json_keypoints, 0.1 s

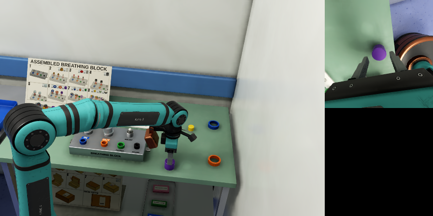R 313 -511 860, 0 0 -100, -97 26 0, 59. Base. Camera -713 -251 1845, 80 -17 -57, -16 -99 5
{"arm": {"points": [312.9, -511.3, 980.4, 350.8, -521.4, 860.3, 274.7, -501.0, 860.4]}, "base": [0.0, 0.0, 0.000]}

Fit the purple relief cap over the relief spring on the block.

{"arm": {"points": [312.8, -511.8, 975.6, 350.6, -522.0, 855.5, 274.6, -501.6, 855.6]}, "base": [0.0, -0.1, 0.000]}
